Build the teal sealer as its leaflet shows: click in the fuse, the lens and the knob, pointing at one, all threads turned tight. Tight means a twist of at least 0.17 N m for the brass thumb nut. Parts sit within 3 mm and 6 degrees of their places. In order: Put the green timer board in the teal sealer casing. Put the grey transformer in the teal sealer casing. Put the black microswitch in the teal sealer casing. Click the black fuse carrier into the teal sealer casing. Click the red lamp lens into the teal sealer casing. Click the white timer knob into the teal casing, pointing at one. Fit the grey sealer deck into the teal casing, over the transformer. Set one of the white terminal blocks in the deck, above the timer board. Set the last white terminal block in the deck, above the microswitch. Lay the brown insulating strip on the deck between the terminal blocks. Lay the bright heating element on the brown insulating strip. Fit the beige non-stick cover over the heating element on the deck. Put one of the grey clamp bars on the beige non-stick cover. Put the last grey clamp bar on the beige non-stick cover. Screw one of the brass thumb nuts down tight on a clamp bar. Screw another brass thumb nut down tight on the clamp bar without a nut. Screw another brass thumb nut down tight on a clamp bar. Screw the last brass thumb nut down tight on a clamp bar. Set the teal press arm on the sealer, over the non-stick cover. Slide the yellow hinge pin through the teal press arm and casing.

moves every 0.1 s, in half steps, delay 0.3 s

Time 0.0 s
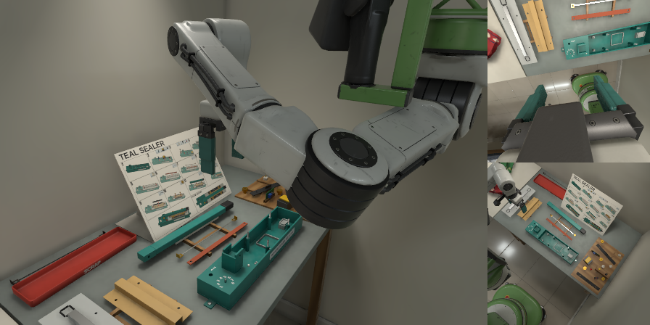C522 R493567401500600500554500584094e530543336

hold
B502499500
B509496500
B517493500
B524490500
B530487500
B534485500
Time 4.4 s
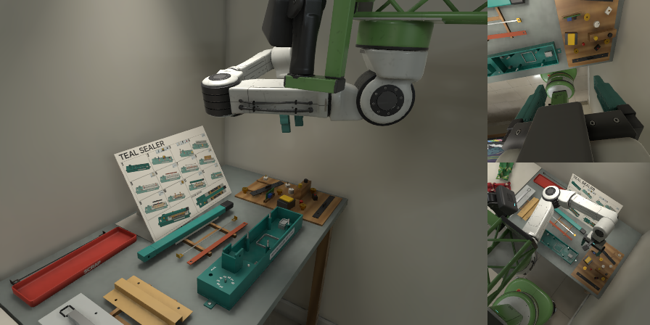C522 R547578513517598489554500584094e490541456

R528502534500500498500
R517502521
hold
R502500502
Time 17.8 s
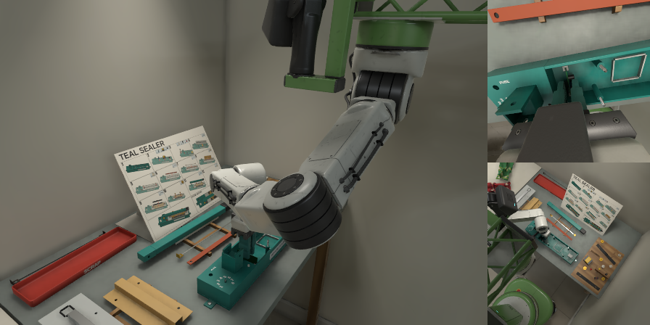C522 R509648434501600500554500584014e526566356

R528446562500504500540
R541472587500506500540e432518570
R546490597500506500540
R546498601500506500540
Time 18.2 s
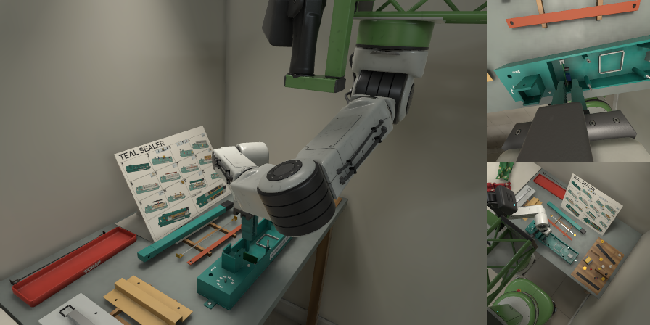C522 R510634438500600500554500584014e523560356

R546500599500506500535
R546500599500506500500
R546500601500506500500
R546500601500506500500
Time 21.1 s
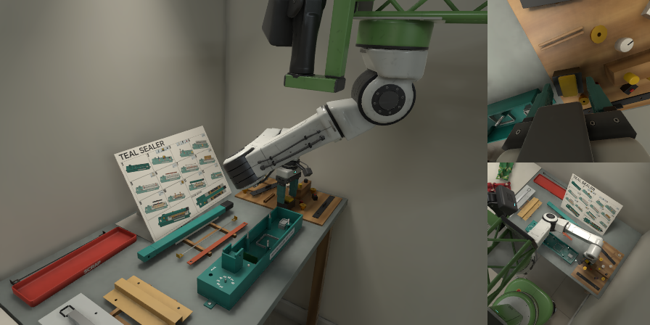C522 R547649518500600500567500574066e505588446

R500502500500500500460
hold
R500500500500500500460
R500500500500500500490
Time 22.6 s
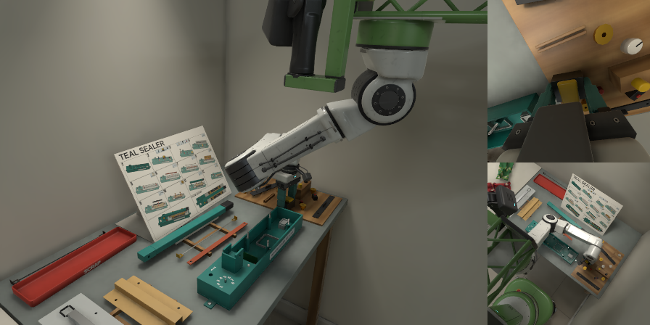C522 R547653518500600500567500574056e506589446

R495402488e476464503
R490404473500498500500e473464488
R479430445500494500500e469468454
R469458420500492500500e460458424
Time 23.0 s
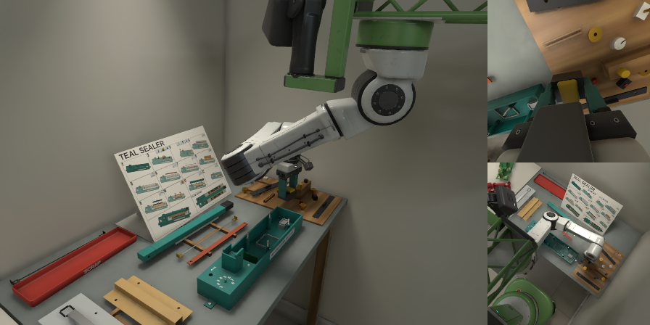C522 R547640517500600500567500574056e504585447

R464482404500492500500e466464400
R462492400500492500500e481478387
R462498398498492500500e493486379
R462498400498492500500e501482376
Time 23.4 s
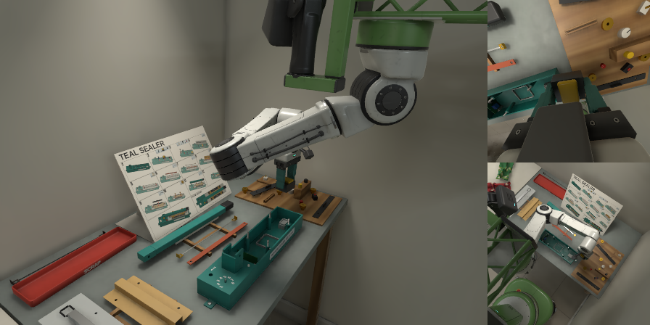C522 R542628504500600501564500577056e497578438

R462498400498490500500e511480372
R462500400500490500500e522476369
R464510404500492500500e531474372
R467526412498492500500e539480386
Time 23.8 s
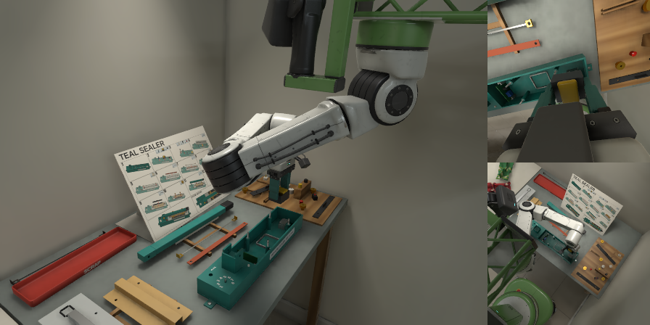C522 R534628483500600500560500580056e495574413

R476552438e541504418
R486574465500498500500e545532453
R495576488
R500562496
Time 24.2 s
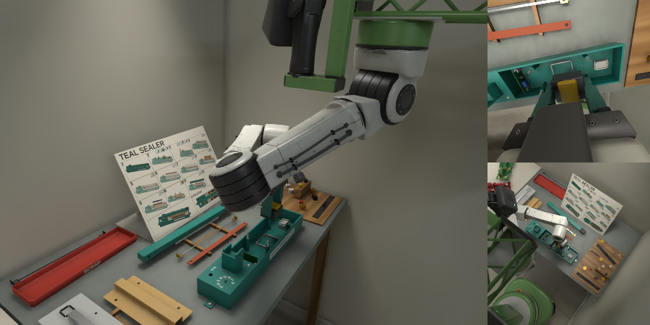C522 R527632463500600500554500584056e502569386

R500540500
R500520500
R500506500
R502500500
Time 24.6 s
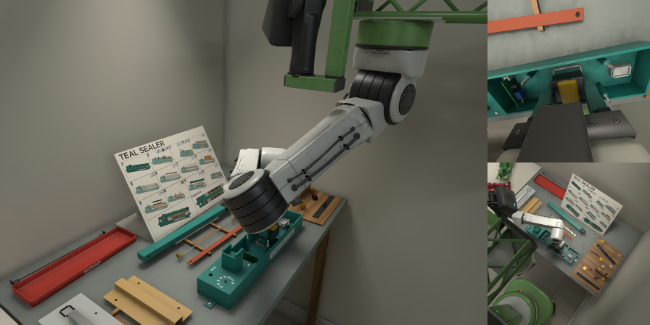C522 R525648461500600500554500584056e509576380

hold
hold
hold
R500500500498500498500
R502506500
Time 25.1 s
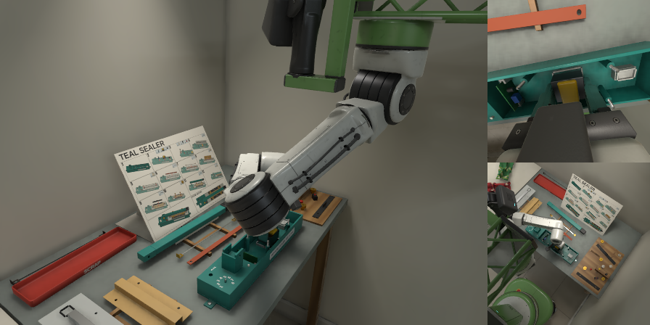C522 R526650461500600500554500584056e510577380

R502508500
R500508498
R498508498
R500508500
hold
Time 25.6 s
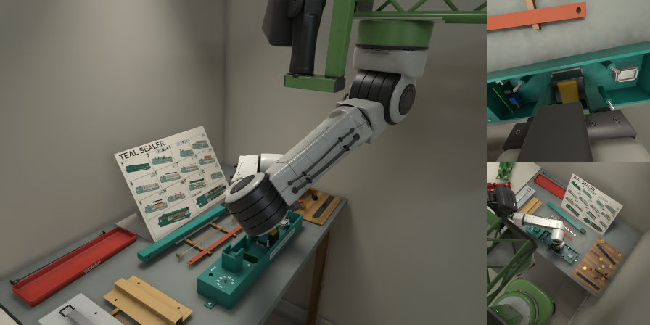C522 R526652461501600500554500584056e510578381

hold
R500498500
hold
R500500500500498500510
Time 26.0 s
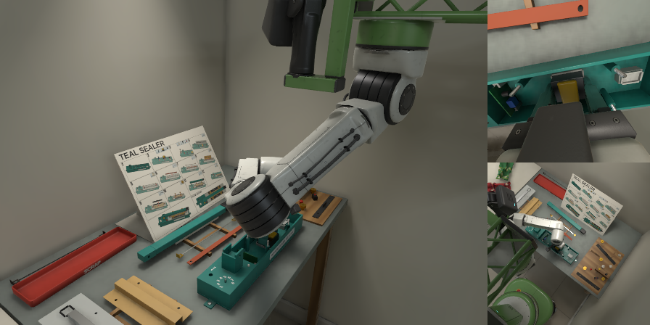C522 R526654460500600499554500584056e511579381

R500500500500500498508
R500500500500500498500
hold
hold
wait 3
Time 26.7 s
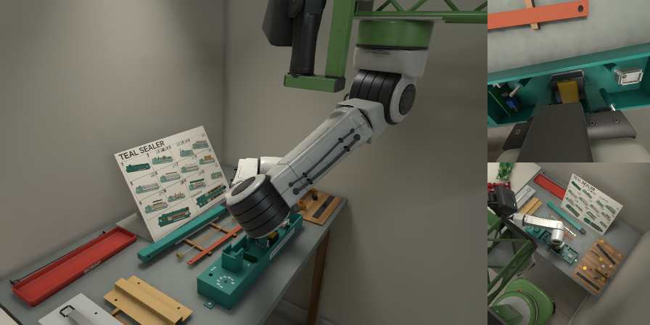C522 R526654461501600499554500584056e511579381

hold
hold
R500486500
R500468500
R500440500
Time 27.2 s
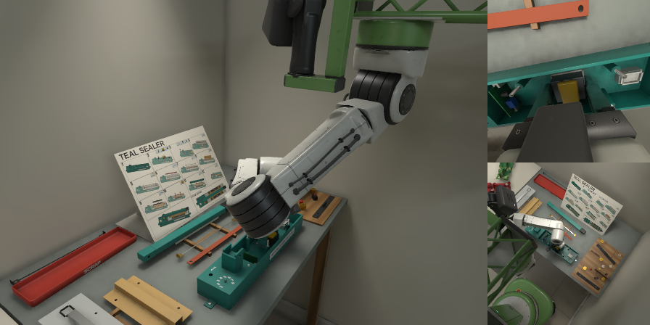C522 R526654460501600499554500584064e511579381

R504418502500502500463
R517412519500508500500
R532422542500514500500e456484562
R548454567500522500500e452504599
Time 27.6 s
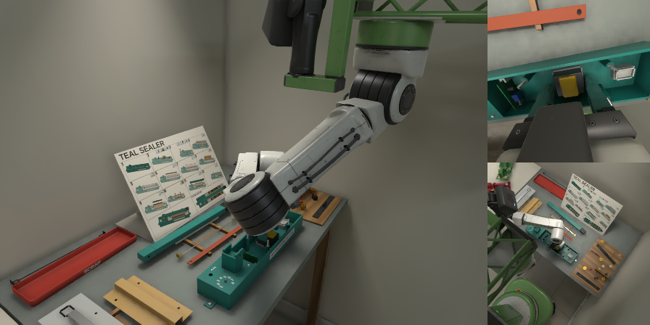C522 R525647461501600500554500584064e509576380

R561484586500528500500e458522630
R567498594500532500500
R567500594500532502500
R569500592500532500500
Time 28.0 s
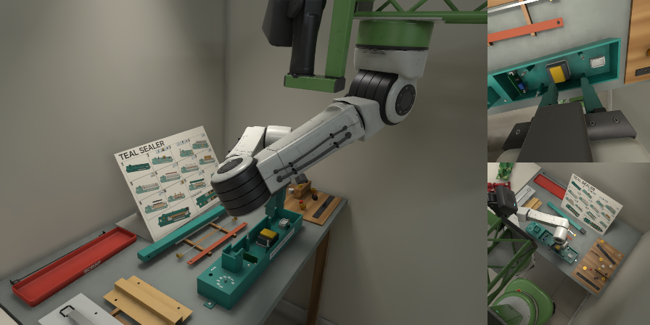C522 R531632469501600500562500579042e501573391

R569500592500532500500
R567498594502532500500e512506637
R567500594502532500500e522500634
R567500594502532500500e529496626
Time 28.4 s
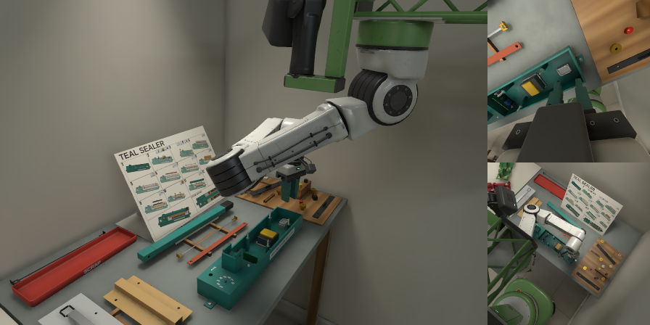C522 R545632489500600499578500562027e497579422

R567500592502532500500
R565498592502532500500
R565500592502532500500
R563510590502530500500e553486595
